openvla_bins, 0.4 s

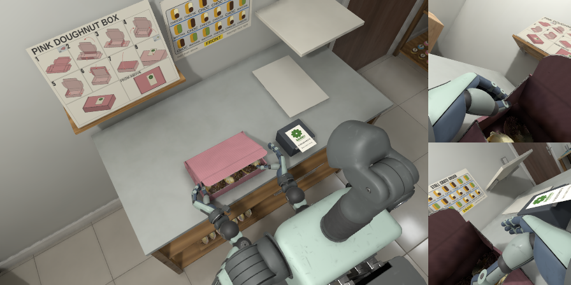R 202 52 1216, -86 -40 33, 51 -76 41, 81, tips 12 -17 100, 18 95 101, 3 95 103, -10 96 99. L -54 172 1171, -7 -85 52, 100 -9 -2, 0, tips 14 -34 105, 18 -45 105, 4 -46 105, -10 -42 102. Base. Camera 1987, -7 -50 -86

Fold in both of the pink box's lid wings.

161 115 123 109 133 79 255 128 128 128 128 128 128 128 128 128 128 128 128 128 128 128 128 128 128 0 128 128 128 128 128 128 128 128 128 128 128 128 128 128 128
